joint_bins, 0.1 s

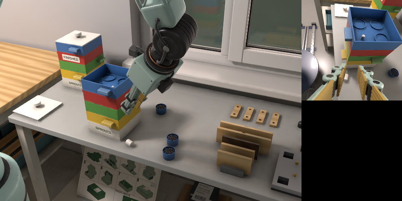R joints 51 26 132 42 49 18, 446 -249 177, 23 52 -82, 96 -27 9, 31. Torso joints 37. Base. Camera -321 -714 739, 76 39 -52, 44 -90 -3

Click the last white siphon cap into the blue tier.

132 138 127 134 131 118 46 128 128 128 128
